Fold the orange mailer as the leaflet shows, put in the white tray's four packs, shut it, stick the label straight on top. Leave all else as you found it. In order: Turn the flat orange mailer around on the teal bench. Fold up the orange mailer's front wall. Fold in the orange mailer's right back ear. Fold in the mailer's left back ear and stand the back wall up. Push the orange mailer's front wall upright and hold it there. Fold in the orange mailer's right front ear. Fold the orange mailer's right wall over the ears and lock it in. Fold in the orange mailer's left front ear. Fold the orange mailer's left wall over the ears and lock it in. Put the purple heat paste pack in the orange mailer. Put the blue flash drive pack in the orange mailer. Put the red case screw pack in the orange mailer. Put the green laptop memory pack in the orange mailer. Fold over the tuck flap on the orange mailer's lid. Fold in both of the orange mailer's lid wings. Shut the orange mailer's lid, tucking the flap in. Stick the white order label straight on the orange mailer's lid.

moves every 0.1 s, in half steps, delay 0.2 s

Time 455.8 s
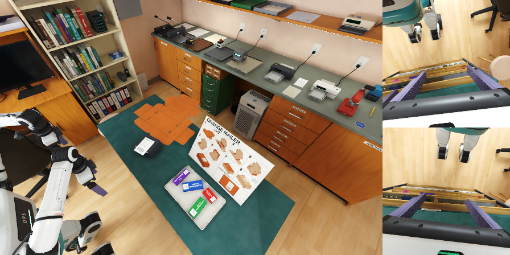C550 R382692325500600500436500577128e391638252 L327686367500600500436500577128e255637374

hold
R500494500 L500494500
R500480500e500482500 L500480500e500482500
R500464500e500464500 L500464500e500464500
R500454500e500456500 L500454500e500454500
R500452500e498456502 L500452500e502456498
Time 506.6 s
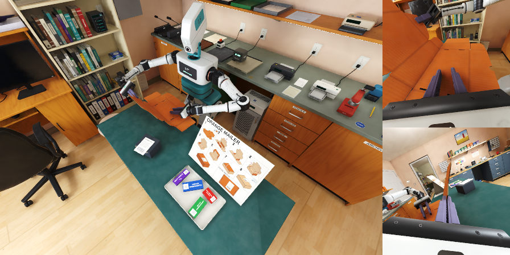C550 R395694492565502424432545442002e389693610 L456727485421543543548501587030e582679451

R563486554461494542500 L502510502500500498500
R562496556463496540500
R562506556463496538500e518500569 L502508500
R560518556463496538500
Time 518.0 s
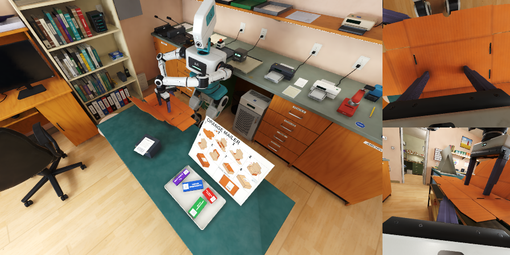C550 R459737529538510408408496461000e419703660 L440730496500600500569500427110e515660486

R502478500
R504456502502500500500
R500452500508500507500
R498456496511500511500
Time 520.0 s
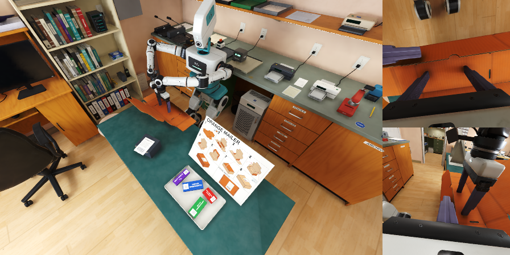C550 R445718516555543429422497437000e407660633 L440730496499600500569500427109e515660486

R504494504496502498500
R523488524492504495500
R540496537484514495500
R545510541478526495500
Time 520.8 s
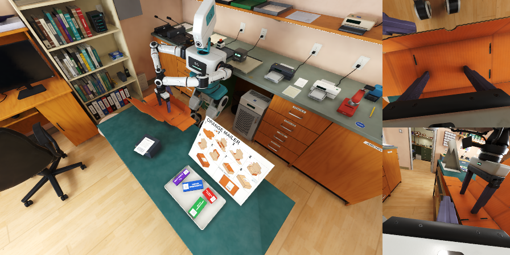C550 R455719525543530415412492453000e410674652 L440730496499600500569500427109e515660486

R511518511492508495500
R513518511492508495500
R509516509494508496500
hold
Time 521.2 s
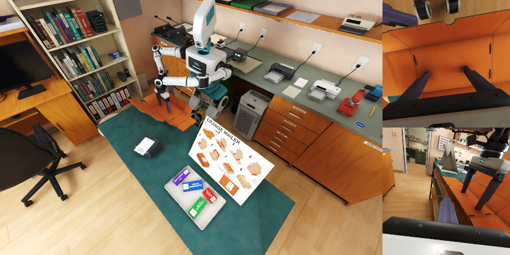C550 R458723528538523410409492460000e413685657 L440730496499600500569500427109e515660486

hold
R498500500500500500500
hold
hold
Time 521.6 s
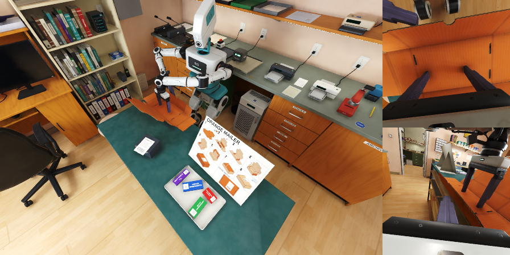C550 R458723529537522410408492461000e414688659 L440730496499600500569500427109e515660486

R495482510502498504500 L502510502
R491462519501494508500 L504498500
R488454523501494510500 L506488498502496498497
R487458521501492510500e508454525 L508484495506476500500
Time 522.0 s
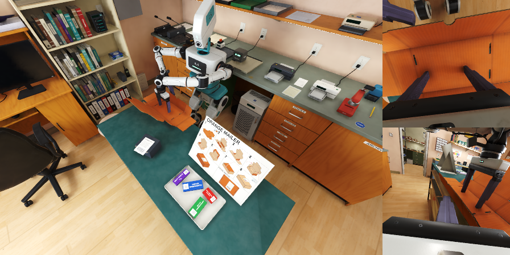C550 R457718531538524411410488459000e414682661 L441730496500600500569500427110e515660486

R483458521503492510500e514466525 L511486493510458501500e511498489
R473464516505488516500 L515492491514446499496e523496481
R457466511506480532500 L521496487518434499500
R437470506509472545500 L525498486520424501497
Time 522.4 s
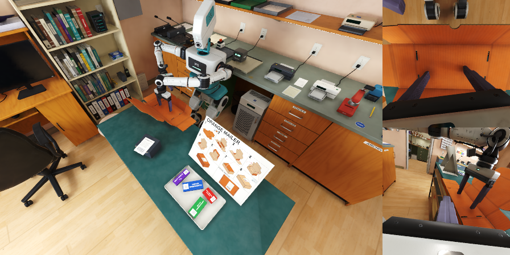C550 R453710535541529414414482453000e417673666 L443727495499600507586504449105e518659483

R424474503511468551500 L525498486520422499500
R420476499511466553500 L525496486520422499497
R420482497511466553500 L525498486520422499500
R425492489511466553500 L525498484520420499500
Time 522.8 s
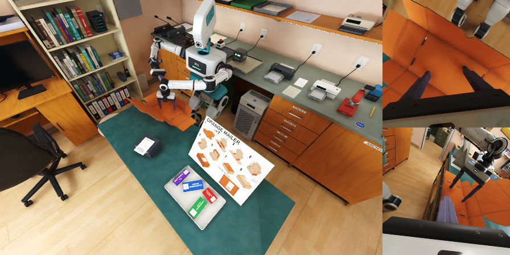C550 R435704536544554428442456431000e415665661 L449726491490597520599507513099e529659475

R427508481511464553500 L525498484520420499500e562492472
R430522473510464555500 L521502487518430499497
R430532469510466555500 L517508491512452499500
R428534467510466555500 L510516495508474499500
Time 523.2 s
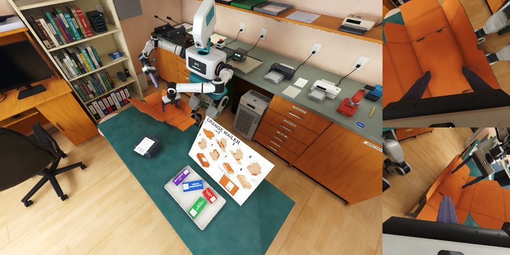C550 R421706533537573443477447418000e411656646 L453726488479595524580503560096e543658469

R426536467510464555500 L504522498504488500500
R426536461511468553500e501474422 L502524498
R427538451507476541500e501484420
R424542439504482530500
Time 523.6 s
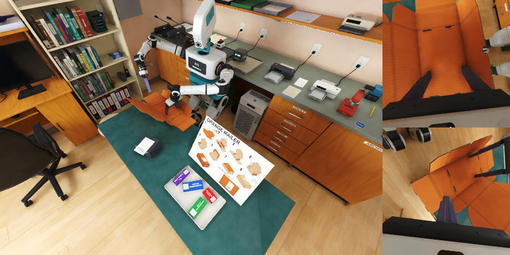C550 R403714525515589458523455414000e409650629 L455729488475594525572500570096e546660467

R422548431505486520500 L500514500498502498500
R432544429503490516500
R454536439501494512500
R475526450499496508500
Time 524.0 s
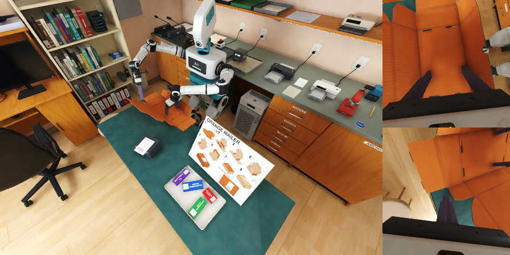C550 R388723511506592462537462415000e410654609 L455729488476594525572500570096e546660467

R497516458
R516510463498500502500
R530508464
R532508468
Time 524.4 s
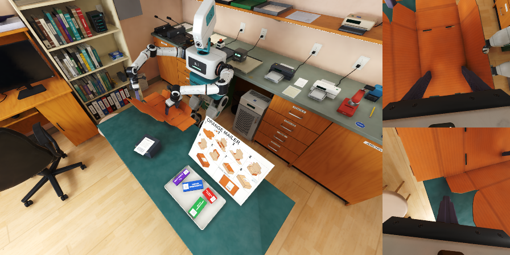C550 R388726503504592462540463416000e412657599 L455729488476594525572500570096e546660467

R519504481
hold
hold
hold
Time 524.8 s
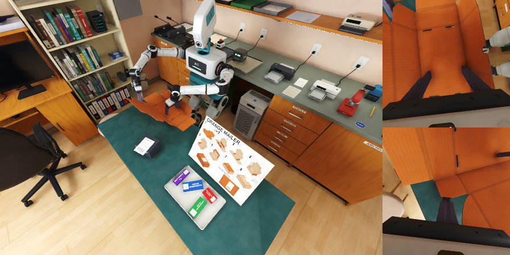C550 R392726500504592462540463416000e413657596 L455729488476594525572500570096e546660467

R517490521502502506500e498470526
R535478540503502510500e499446548
R547472543505502514500
R554478534509504517500
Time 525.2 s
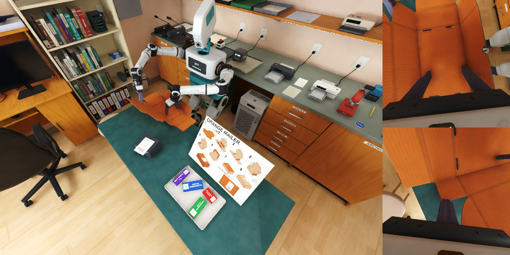C550 R395723504500592462540465415000e413651602 L455729488476594525572500570096e546660467

R560482508509504517500
R557486484507502516500
R548494469505502514500
R539502462501502512500
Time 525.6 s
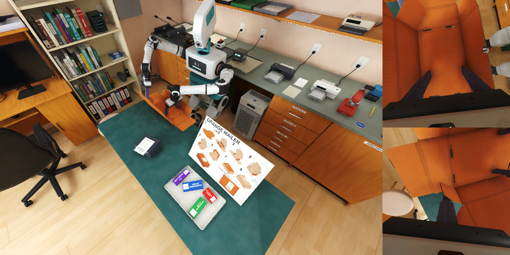C550 R407719507486593467542475413000e417640602 L455729488476594525572500570096e546660467

R531510462497500510500
R528520464496500506500
R530528470496500502500e518498469
R528532474496500502500e516500473
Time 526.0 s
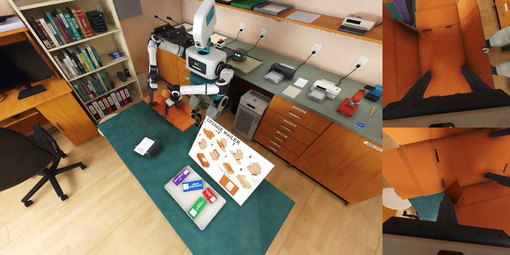C550 R414720499479592466542478412000e422638594 L455729488476594525572500570096e546660467

R526526478
R519522479
R511512483
R505506488
